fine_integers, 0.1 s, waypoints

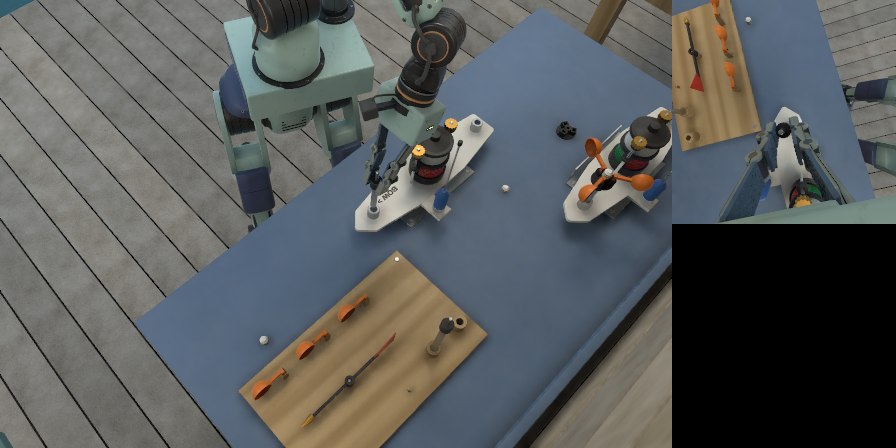R 370 70 176, 14 -31 -94, -91 -42 0, 19. Base. Camera 852 -168 1004, -45 15 -88, 31 95 0
36982,7049,17640,24611,-15783,4350,1924,0,0,0

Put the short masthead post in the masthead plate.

37045,7239,16640,24662,-15819,4339,29,22,6,0
